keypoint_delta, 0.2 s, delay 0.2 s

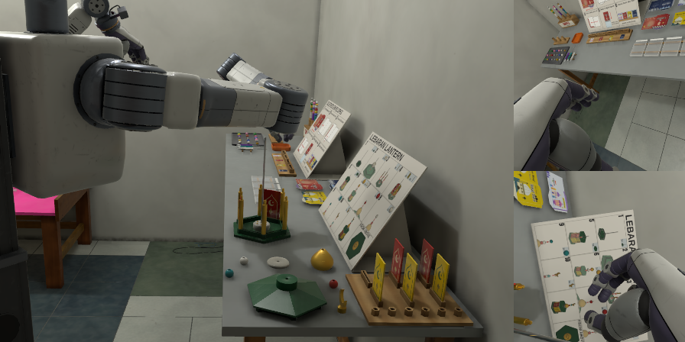R 83 264 1314, 34 85 -40, 78 -2 62, 17, tips 15 31 124, 24 63 125, 6 63 125, -10 40 66, -22 39 59. L -373 125 1497, 0 100 0, -63 0 -77, 96, tips 15 12 123, 21 -106 124, 4 -106 125, -13 -107 122, -28 -104 102. Base. Camera 528, 1 27 96, 100 -4 0

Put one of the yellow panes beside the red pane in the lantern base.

R554519424481496490480497475t500500500i500499500m500500500r500500500l500500500 L501500499 B500500500
